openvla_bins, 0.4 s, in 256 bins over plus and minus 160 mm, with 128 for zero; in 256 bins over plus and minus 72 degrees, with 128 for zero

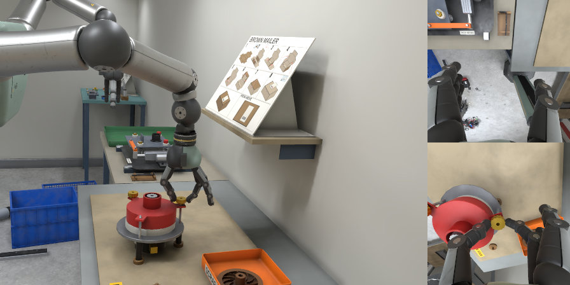R -86 145 1134, -7 97 23, 100 5 7, 24, tips 0 -23 145, 23 78 145, 0 19 147, -23 78 145. L -395 -160 1637, -8 97 23, 24 24 -94, 126, tips 0 76 145, 23 -74 147, 0 -74 147, -23 -74 147. Base. Camera 572, 8 -97 -23

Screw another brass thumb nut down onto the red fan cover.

128 128 128 133 51 110 59 128 125 128 128 128 128 128 131 128 128 128 128 128 128 128 128 128 128 255 128 128 128 128 128 128 128 128 128 128 128 128 128 128 128
